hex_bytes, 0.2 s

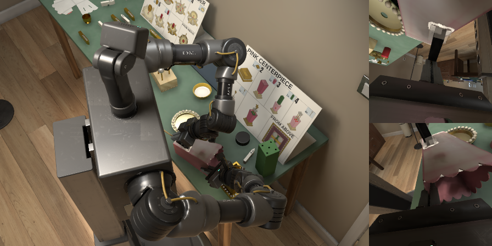R -9 1519 824, -62 56 54, 66 0 75, 2. L -122 1433 924, -65 71 26, -38 -1 -92, 3. Base. Camera 1565, -5 82 57, 100 6 0

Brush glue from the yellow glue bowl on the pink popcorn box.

800800800800800800FF18AF88071274680D774FEF800800800
